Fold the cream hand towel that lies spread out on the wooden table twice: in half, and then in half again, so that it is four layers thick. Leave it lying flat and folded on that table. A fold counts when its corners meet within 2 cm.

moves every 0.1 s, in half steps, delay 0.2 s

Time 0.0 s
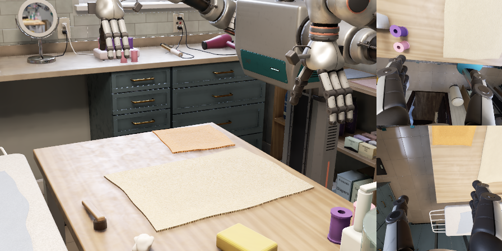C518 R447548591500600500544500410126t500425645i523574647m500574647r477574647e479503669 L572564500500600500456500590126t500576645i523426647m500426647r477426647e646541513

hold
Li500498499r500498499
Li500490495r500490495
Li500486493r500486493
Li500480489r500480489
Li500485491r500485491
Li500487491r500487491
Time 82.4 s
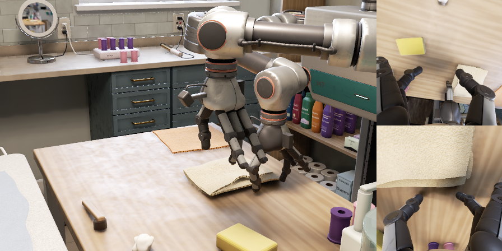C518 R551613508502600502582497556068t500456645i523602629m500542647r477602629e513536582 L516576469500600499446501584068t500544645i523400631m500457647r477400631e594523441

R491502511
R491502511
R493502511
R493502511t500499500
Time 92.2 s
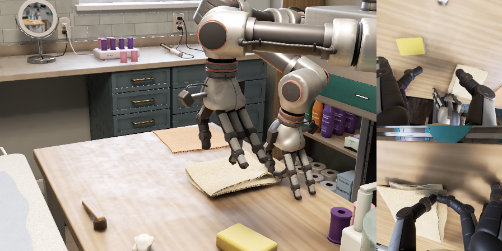C518 R556612518487598518555522419000t500489641i523596634m500500640r477594636e521520574 L516576469500600499446501584068t500544645i523400631m500457647r477400631e594523441

Rt500492504i500507494m500517507r500505496
Rt500490504i500508494r500507495
Rt500489504i500510492r500508493
Rt500490503i500504497r500508493
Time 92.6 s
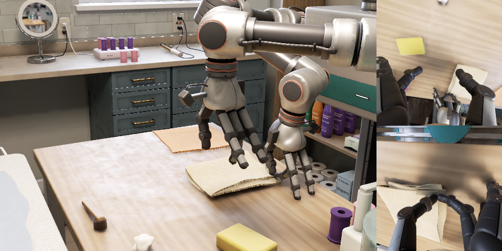C518 R557612518488598517555521419008t500485643i523599632m500511645r477596635e521520574 L516576469500600499446501584068t500544645i523400631m500457647r477400631e594523441

Rm500504501r500504496
R500500500t500494502m500502500
hold
Rt500497501r500502498
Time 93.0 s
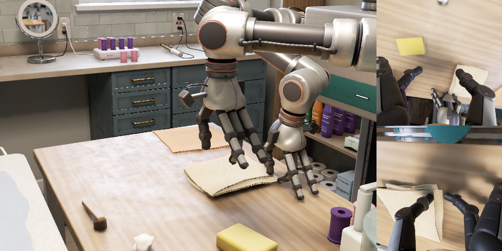C518 R557612518487598518555522419023t500477646i523603629m500518647r477599632e521520574 L516576469500600499446501584068t500544645i523400631m500457647r477400631e594523441

Rt500499501
hold
R498500502t500501500
R498494500
R500486500t500501499
R500474502t500501499
R498460504496500498500t500502499
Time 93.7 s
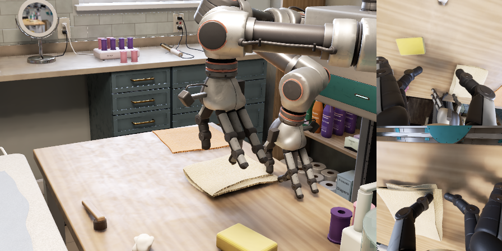C518 R556610518487598518555522419022t500478646i523603629m500518647r477599632e521519574 L516576469500600499446501584068t500544645i523400631m500457647r477400631e594523441

R493446509491500493500
R489436515485500489500
R482436523483500486500
R480444526483500488500t500501500e467474575
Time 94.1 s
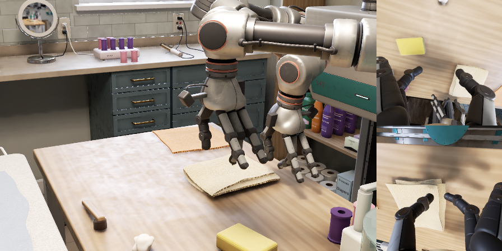C518 R555599520492599511556513418020t500480645i523603629m500518647r477599632e517513583 L516576468500600499446501584068t500544645i523400631m500457647r477400631e594523441

R482458523487500491500
R486472517491500493500
hold
R498498500
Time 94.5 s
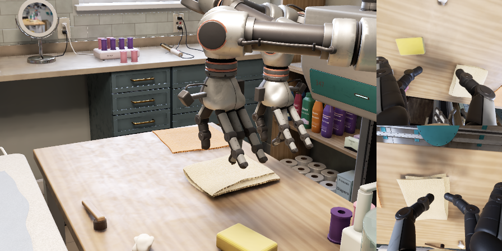C518 R551589525499600499556500417019t500481645i523603629m500518647r477599632e511510597 L516576469500600499446501584068t500544645i523400631m500457647r477400631e594523441

hold
R500500500
B500498500
B500489500
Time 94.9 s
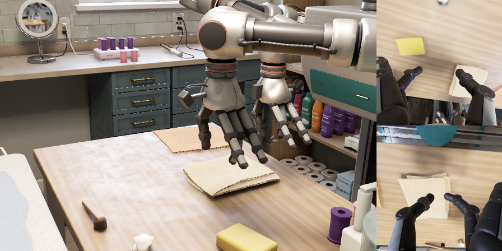C518 R551589525500600500556500417019t500481645i523603629m500518647r477599632e511510598 L516576468500600499446501584068t500544645i523400631m500457647r477400631e594523441

B500475500
B500461500
B500450500
B500444500
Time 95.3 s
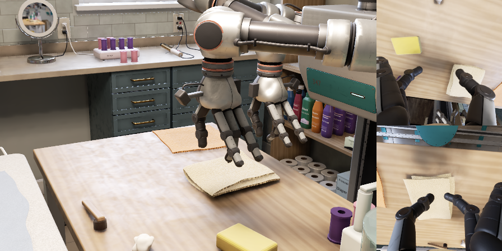C518 R546589536499600500556500417019t500481645i523603629m500518647r477599632e506509606 L511577479500600500446500584068t500544645i523400631m500457647r477400631e590523450

B500445500
B500451500
B500462500
B500475500
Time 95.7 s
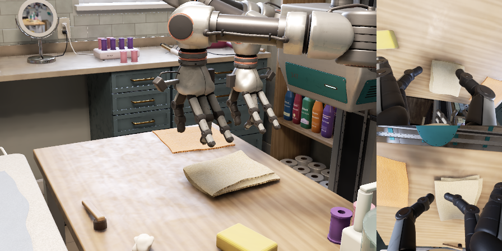C518 R536589556500600499556500417019t500481645i523603629m500518647r477599632e496510628 L501576499501600499446501584068t500544645i523400631m500457647r477400631e579523471

hold
hold
hold
hold
